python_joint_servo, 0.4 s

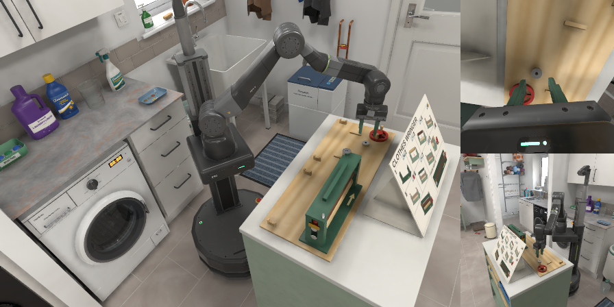R joints -72 56 57 0 67 111, 323 587 87, 0 0 -100, -63 -77 1, 44. Torso joints 494. Base. Camera 1128 -175 937, -74 15 -66, 33 93 -15
arm.servo_j([-1.249, 0.970, 1.000, 0.003, 1.175, 1.935])
arm.gripper.move(0.044)
torso.move(0.494)
base.move(0.000, 0.000, 0.000)

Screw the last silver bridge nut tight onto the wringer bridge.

arm.servo_j([-1.252, 0.980, 1.010, -0.002, 1.152, 1.906])
